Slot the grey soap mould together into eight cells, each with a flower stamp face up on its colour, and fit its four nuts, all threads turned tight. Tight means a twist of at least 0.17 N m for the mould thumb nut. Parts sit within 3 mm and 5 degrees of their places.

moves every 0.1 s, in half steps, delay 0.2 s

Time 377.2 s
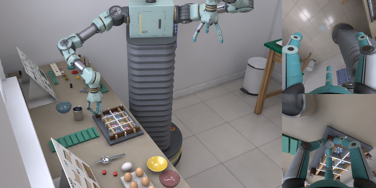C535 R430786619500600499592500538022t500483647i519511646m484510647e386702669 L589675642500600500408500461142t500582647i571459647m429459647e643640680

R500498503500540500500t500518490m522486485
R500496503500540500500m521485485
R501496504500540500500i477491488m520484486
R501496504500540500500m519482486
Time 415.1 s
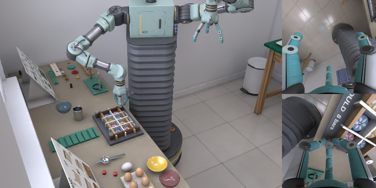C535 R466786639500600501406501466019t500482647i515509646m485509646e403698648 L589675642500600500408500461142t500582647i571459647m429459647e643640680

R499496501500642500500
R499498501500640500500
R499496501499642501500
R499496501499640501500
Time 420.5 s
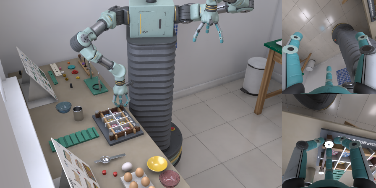C535 R466785638500600500529500404030t500477647i520511646m481512646e416677634 L589675642500600500408500461142t500582647i571459647m429459647e643640680

R500498503500440500500
R499498501500478500500
hold
hold
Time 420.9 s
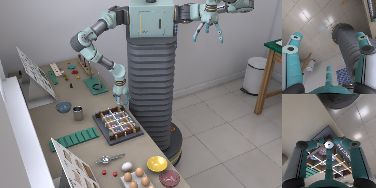C535 R466786639500600500576500435030t500477647i520511646m481512646e417677634 L589675642500600500408500461142t500582647i571459647m429459647e643640680

hold
hold
hold
R500500503
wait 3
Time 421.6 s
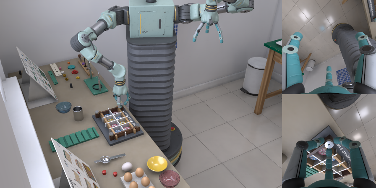C535 R466786638500600500577500436030t500477647i520511646m481512646e417677634 L589675642500600500408500461142t500582647i571459647m429459647e643640680

R498496504500504500500t500505500i496498500m503498500
R498496504499508501500e493508504
R498498504499518501500t500505500i496498500m503498500e486516508
R499498501500534500500t500505500i496498500m503498500
R499498501500570500500t500501500i499500500m499500500
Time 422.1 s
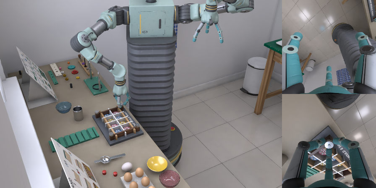C535 R466786639500600500575500433024t500481647i518510646m483510646e417677634 L589675642500600500408500461142t500582647i571459647m429459647e643640680

R499498501500606500500t500504498i495498498m504497498
R499498501499632499500t500508496i490495495m509494495
R499498501499640499500t500509496i488494494m511493495
R499498501499642499500t500507496i490496495m508495496
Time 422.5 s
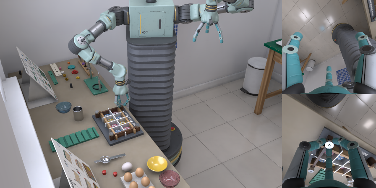C535 R466786639500600500537500407021t500482647i517509647m483510646e412682637 L589675642500600500408500461142t500582647i571459647m429459647e643640680

R499498501500642500500t500508496i488495494m508495496
R499498501500644500500t500509496i487495494m509494495
R499498501500644500500
R499498501500642500500
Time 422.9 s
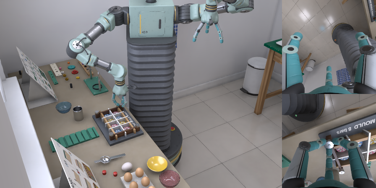C535 R466786639500600500453500412020t500483646i516508646m485509646e406692643 L589675642500600500408500461142t500582647i571459647m429459647e643640680

R499498501500642500500
R499496501499642501500
R497496503499642501500
R497498503499642501500
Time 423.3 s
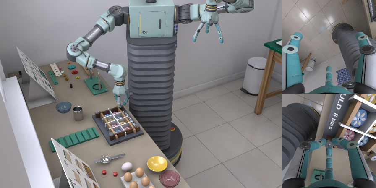C535 R467786639500600501402500480019t500483646i516508646m485509645e402700649 L589675642500600500408500461142t500582647i571459647m429459647e643640680

R497498503499642499500
R497498503499642499500
R497496503499642499500
R497496503500642500500
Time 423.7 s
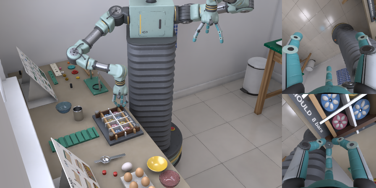C535 R466786639500600500422500563019t500482646i516508646m484509646e401708655 L589675642500600500408500461142t500582647i571459647m429459647e643640680

R499496501500642500500
R500498503500642500500
R500498503500642500500
R500496503500642500500e509530521
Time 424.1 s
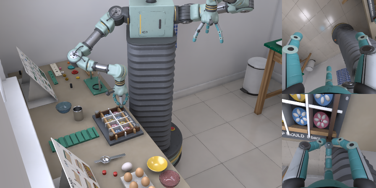C535 R466786638500600500498500600019t500483646i515508646m484509646e400716661 L589675642500600500408500461142t500582647i571459647m429459647e643640680

R500496503500642500500e507516510
R500496503500642500500e503502500
R500498503500642500500e501500499
R500496503500642500500t500508496i489499495m507492496e500500497
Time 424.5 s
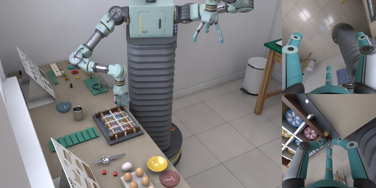C535 R466786639500600500575500566019t500483646i516508646m485510646e401722665 L589674642500600500408500461142t500582647i571459647m429459647e643640680

R500496503500636500500t500509496i487500495m507489495e501500499
R500496500500596500500i486503495m506486495
R500496500i486504495m507484494
Ri485505495m507485494
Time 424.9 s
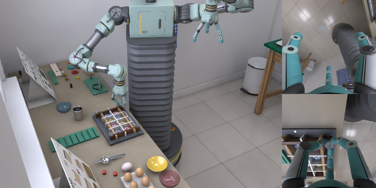C535 R466786639500600500599500487019t500484646i517504645m486513646e401722665 L589675642500600500408500461142t500582647i571459647m429459647e643640680

R499498501500490500500
hold
Rm506485494
hold
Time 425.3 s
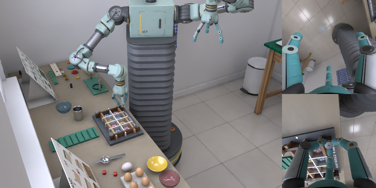C535 R466786639500600501598500479019t500483646i515508646m485512646e402722665 L589675642500600500408500461142t500582647i571459647m429459647e643640680

hold
R499498499497486500500t500504498i494500498m505494497e499488490
R499498499497466500500t500499500i500499500m501501500
R499496499497428500500t500499500i501501500m499501500e495464472
R499498499500398500500t500498500i502501500m498502500
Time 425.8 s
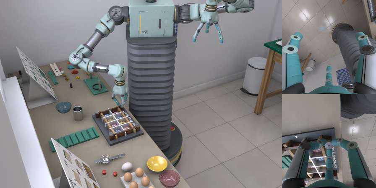C535 R466786639500600500598500482020t500483646i514508646m484511646e401721665 L589675642500600500408500461142t500582647i571459647m429459647e643640680

R499498499500376500500t500497500i502502500m497502500
R499498499501378501500m498502500
R500498500500414500500i501500499m500501500
R500498503500456500500m501500500
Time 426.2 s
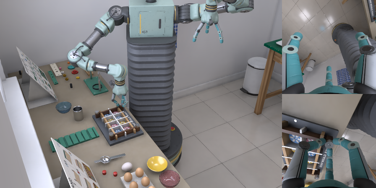C535 R466786638500600499594500535025t500481646i517511646m482513646e400715660 L589675642500600500408500461142t500582647i571459647m429459647e643640680

hold
hold
Rt500499500m500499500
R499498501500502500500t500504500i499499501m501496500
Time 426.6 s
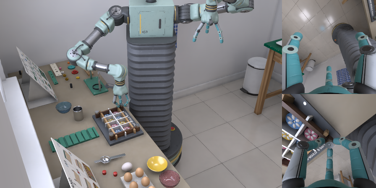C535 R466786638500600500573500568027t500479646i518511645m482514646e400712658 L589675642500600500408500461142t500582647i571459647m429459647e643640680

R499498501500504500500t500505500i498499501m502496500
R499496501500506500500m503496500
R500496503500508500500t500505500i496498500m503497500
R500498503500508500500t500503498i496497498m504497498
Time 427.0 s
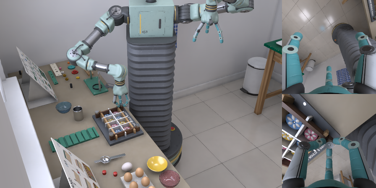C535 R466786638500600500574500567023t500482647i518510646m483511646e400712658 L589675642500600500408500461142t500582647i571459647m429459647e643640680

R500498503500510500500t500510495i487492493m513492493
R500498503500512500500t500517490i479488486m521487486
R500498503500522500500t500519490i477488486m523487485
R500496503500530500500m522487486
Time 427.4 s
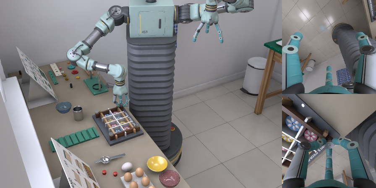C535 R466786638500600500578500563020t500484646i516509646m484510646e400712658 L589675642500600500408500461142t500582647i571459647m429459647e643640680

R500496503500538500500
R500496503500540500500t500517491
R500496503500540500500i477490487m519485487
R500496503500540500500
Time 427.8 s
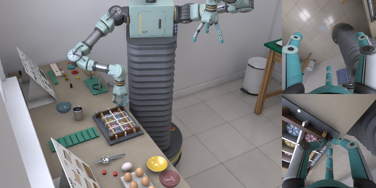C535 R466786638500600500588500548018t500485646i517507645m486511645e400714659 L589675642500600500408500461142t500582647i571459647m429459647e643640680

R500496503500540500500i475493487m517483487
R500496503500540500500
R500496503499540499500i474495486m516481487e501506504
R500496503499538499500
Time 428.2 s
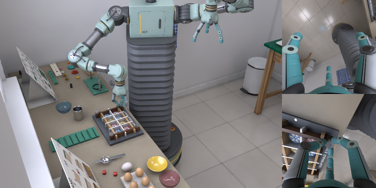C535 R466786638500600500597500525018t500485646i518505645m488513645e401716661 L589675642500600500408500461142t500582647i571459647m429459647e643640680

R500496503500532500500i473496486m515480487
R500496503500522500500
R501496501500516500500i473498487m514477487
R500496500499514499500
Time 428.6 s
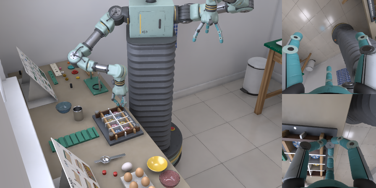C535 R466786639500600500600500504018t500485646i517505645m488513645e400717662 L589675642500600500408500461142t500582647i571459647m429459647e643640680

R501496499499514499500i475500488m515475486
R500496497499516499500
R500496497500524500500t501518490i476502488m514474485
R500496497500530500500
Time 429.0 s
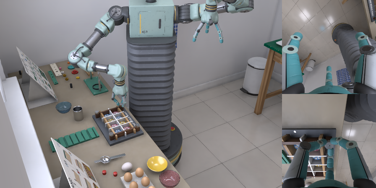C535 R466786639500600500600500496018t500484646i515504645m487514646e401718663 L589675642500600500408500461142t500582647i571459647m429459647e643640680

R500496497499530501500t501518490i475503488m514472485
R499498501500496500500
Rt501518490i475505488m513471484
hold
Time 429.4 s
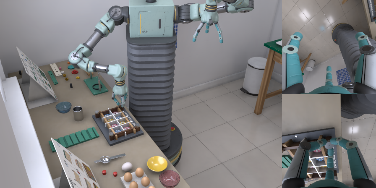C535 R466786639500600500598500480018t500484646i515504645m487514646e401720664 L589675642500600500408500461142t500582647i571459647m429459647e643640680

hold
R499498499t501518490i478502489m515472484
Rt501515492i488493493m514478488
Rt500506498i500495500m507500498
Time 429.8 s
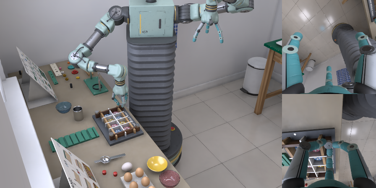C535 R467786639500600501599500489019t500483646i504517642m483508645e401719663 L589675642500600500408500461142t500582647i571459647m429459647e643640680

R503496500t500497501i509498504m496521508
R501496499t500496501i510498504m493523508
R501494499t500495500i510498503m492523508
R501478501t500495500i508499502m493518506
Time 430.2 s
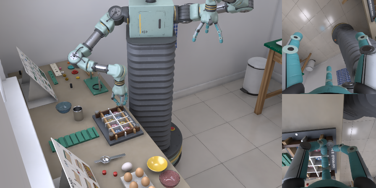C535 R466785638500600500599500487018t500484646i502521641m488492639e401719663 L589674642500600500408500461142t500582647i571459647m429459647e643640680

R500452503t500488501i518499503m486513503
R500412497t500482501i524502503m484510501
R500384494i520501502m488507500
R501368480i512501501m494503500
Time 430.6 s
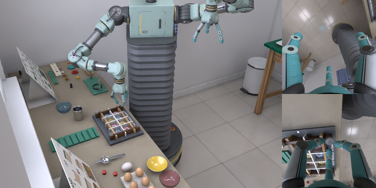C535 R466780638500600501599500488036t500474647i516518645m476514647e400717662 L589675642500600500408500461142t500582647i571459647m429459647e643640680

R502370468
R504396452
R507426444
R506460445
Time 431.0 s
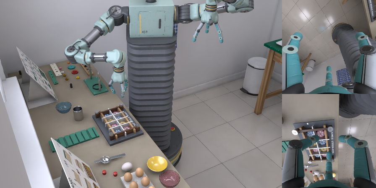C535 R466758634500600500599500488059t500462647i532519647m468519647e399707655 L589675642500600500408500461142t500582647i571459647m429459647e643640680

R505480456
R502494476
hold
hold
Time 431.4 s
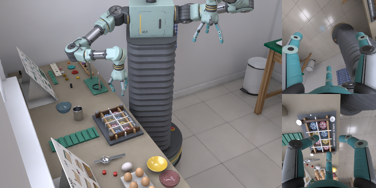C535 R468751625500600501599500488059t500462647i532519647m467519647e402700649 L589675642500600500408500461142t500582647i571459647m429459647e643640680

R499498501
hold
hold
hold
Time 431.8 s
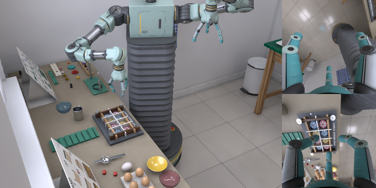C535 R468751624500600501599500488059t500462647i532519647m467519647e402700649 L589675642500600500408500461142t500582647i571459647m429459647e643640680

hold
hold
hold
hold
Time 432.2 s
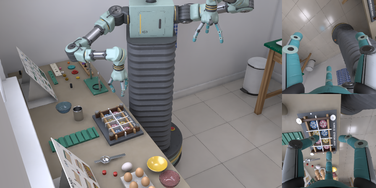C535 R468751624500600501599500488059t500462647i532519647m467519647e402700649 L589675642500600500408500461142t500582647i571459647m429459647e643640680

hold
hold
hold
hold
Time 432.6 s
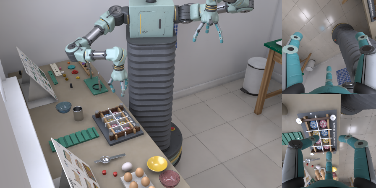C535 R468751624500600501599500488059t500462647i532519647m467519647e402700649 L589675642500600500408500461142t500582647i571459647m429459647e643640680

done
